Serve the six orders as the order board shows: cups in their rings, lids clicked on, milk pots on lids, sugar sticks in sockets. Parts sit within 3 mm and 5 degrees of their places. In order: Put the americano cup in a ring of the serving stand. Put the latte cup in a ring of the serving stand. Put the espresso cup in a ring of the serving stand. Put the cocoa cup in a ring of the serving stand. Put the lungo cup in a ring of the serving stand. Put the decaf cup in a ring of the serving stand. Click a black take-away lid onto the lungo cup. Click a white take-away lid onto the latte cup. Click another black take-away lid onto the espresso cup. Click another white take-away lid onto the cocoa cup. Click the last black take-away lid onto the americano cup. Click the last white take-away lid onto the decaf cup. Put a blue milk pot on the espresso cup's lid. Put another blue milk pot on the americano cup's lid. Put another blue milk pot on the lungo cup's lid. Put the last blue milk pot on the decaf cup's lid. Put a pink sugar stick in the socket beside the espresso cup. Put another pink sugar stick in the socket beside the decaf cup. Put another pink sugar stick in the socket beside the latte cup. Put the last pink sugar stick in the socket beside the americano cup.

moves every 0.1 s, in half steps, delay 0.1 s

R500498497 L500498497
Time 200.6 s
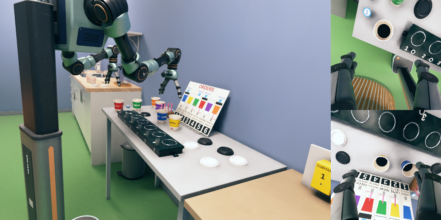C514 R512555578500600500425500566126t500425646i512574647m488574647e466519517 L409555650500600500575500433126t500575645i512426647m488426647e361524593

L488500489
L469502475
L449504458
L438506449
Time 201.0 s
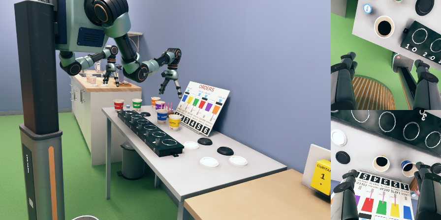C514 R513555578500600500425500566126t500425646i512574647m488574647e466519517 L407556648500600500575500434126t500575645i512426647m488426647e357525592

L443506453
L457504464
L478500479
hold
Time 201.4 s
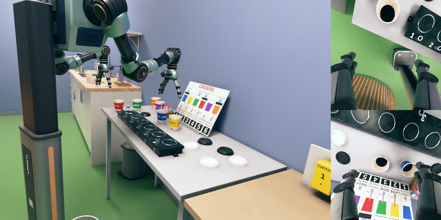C514 R512555577500600500425500566126t500425646i512574647m488574647e466519517 L395557639500600500575500433126t500575645i512426647m488426647e340524588

L501498496
hold
hold
hold
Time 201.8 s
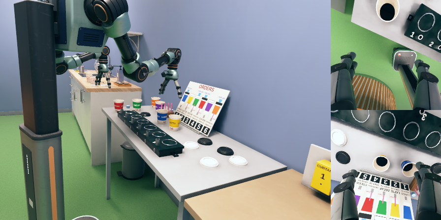C514 R513555578500600500425500566126t500425646i512574647m488574647e467519517 L395558639500600500575500433126t500575645i512426647m488426647e338524588

hold
L496496495
hold
hold
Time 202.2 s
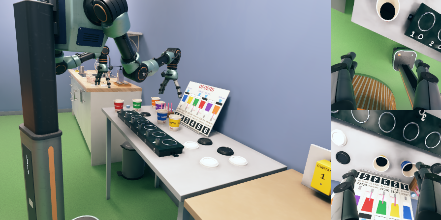C514 R512555578500600500425500566126t500425646i512574647m488574647e466519517 L394557639500600500575500433126t500575645i512426647m488426647e338524588

L501496496
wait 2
B501505505
B504514516
B507527531
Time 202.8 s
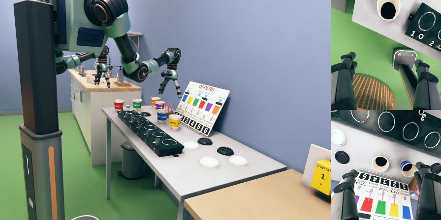C514 R512555579500600500425500566126t500425646i512574647m488574647e466519517 L393557639500600500575500434126t500575645i512426647m488426647e337524588

B509539545
B511550556
B512558565
B513563571
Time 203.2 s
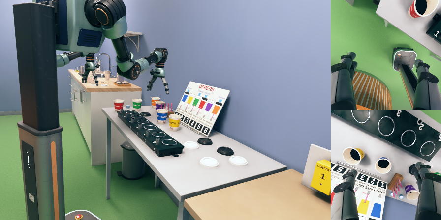C514 R489555609500600500416500555126t500425646i512574647m488574647e454519538 L363557652500600500583500445126t500575645i512426647m488426647e317524594

B513566575
B513565574
B512564572
B512560568
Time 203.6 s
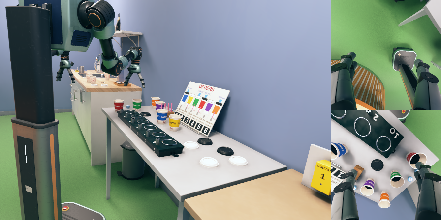C514 R444555648500600500407500536126t500425646i512574647m488574647e426519571 L312557664500600500593500464126t500575645i512426647m488426647e280524597

B511553561
B509542549
B507532537
B505519522
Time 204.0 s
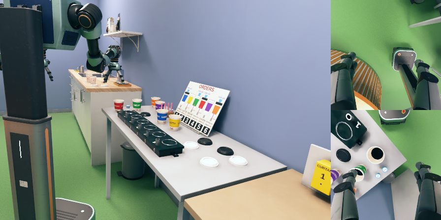C514 R404555671501600499402501520126t500425646i512574647m488574647e398519593 L271558665501600500598499480126t500575645i512426647m488426647e250524593

hold
hold
hold
hold
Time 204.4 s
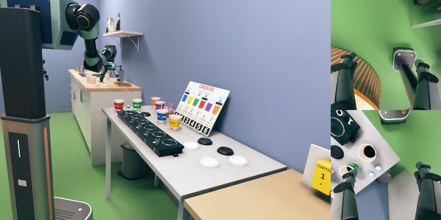C514 R399555673500600500402500518126t500425646i512574647m488574647e391520597 L267557664500600500598500482126t500575645i512426647m488426647e244524592

hold
hold
hold
hold
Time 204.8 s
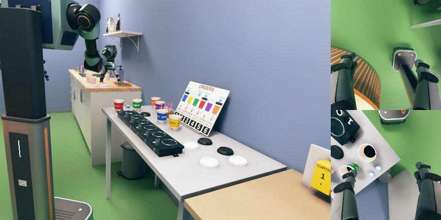C514 R399555674500600500402500518126t500425646i512574647m488574647e391519598 L266557664500600500598500482126t500575645i512426647m488426647e244524592

L505496496
hold
Rt500501500i500499500m500499500
R515490505500502500500t500510500i500490500m500490500
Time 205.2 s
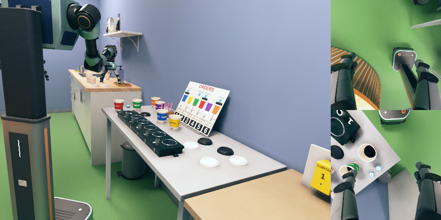C514 R399555674500600500402500518126t500425646i512574647m488574647e391519598 L266557664500600500598500482126t500575645i512426647m488426647e243524592

R536478513500504500500t500512500i500488500m500488500
R562478513500506500500t500511500i500489500m500489500
R580488506500508500500t500508499i500490499m500490499
R576500479500510500500t500506500i500496500m500496500
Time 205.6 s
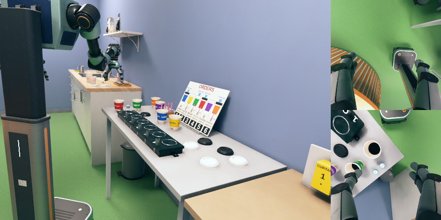C514 R405552676500600500402500520108t500436646i512562647m488562647e396517600 L266557664500600500598500482126t500575645i512426647m488426647e243524592

R554510452503510501500t500505500i500496500m500496500
R532536441503508501500t500500501i500496500m500496500
R517568452500506500500t500495500i500500499m500500499
R509594468t500501500i500499500m500499500
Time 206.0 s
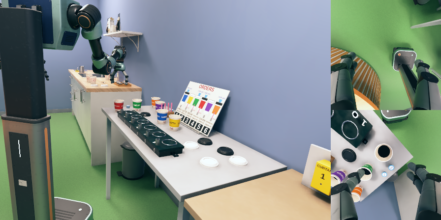C514 R417557668500600501404499527096t500441646i512555647m488555647e405523594 L266557664500600500598500482126t500575645i512426647m488426647e243524592

R506606482t500515501i500489501m500489501
R505598491t500504499i500499500m500499500
R504582494i500501500m500501500
R502552495t500495499
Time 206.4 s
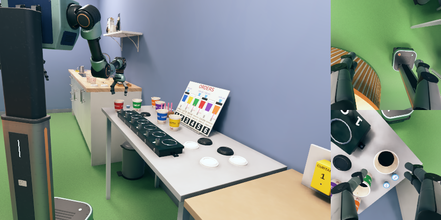C514 R418578665500600499404500528086t500448646i512551647m488551647e405528587 L266557664500600500598500482126t500575645i512426647m488426647e243524592

R500520496
hold
hold
hold
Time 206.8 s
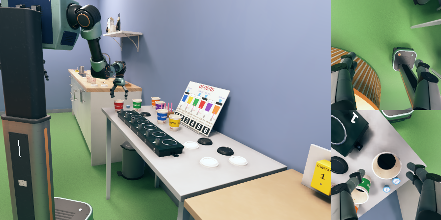C514 R418582665500600500404500528093t500444646i512554647m488554647e405528586 L266557664500600500598500482126t500575645i512426647m488426647e243524592

hold
hold
R503496497
hold
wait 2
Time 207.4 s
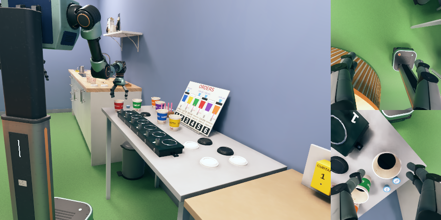C514 R418582665500600500404500528093t500444646i512554647m488554647e405528586 L266557664500600500598500482126t500575645i512426647m488426647e243524592

R499520498
R499540498
R498550496
R499548498t500506500i500496500m500496500
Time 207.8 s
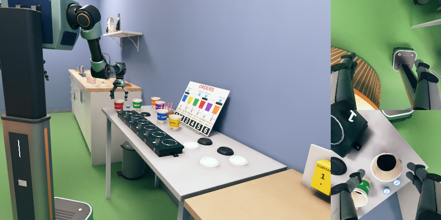C514 R418587665500600500404500528093t500444646i512554647m488554647e405529586 L266557664500600500598500482126t500575645i512426647m488426647e243524592

R501548497t500514500i500489500m500489500
R501546497i500489500m500489500
R501544497i500489500m500489500
R501536497i500488500m500488500
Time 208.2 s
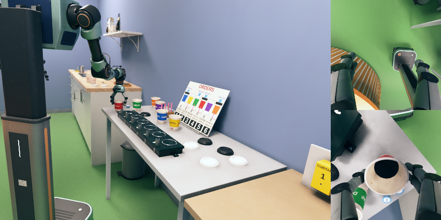C514 R418597665500600500404500528075t500455646i512546647m488546647e406528586 L266557664500600500598500482126t500575645i512426647m488426647e243524592

R501520497t500502500i500488500m500488500
Rt500504500i500495500m500495500
Rt500509500i500501500m500495500
Rt500502499i500499499m500499499
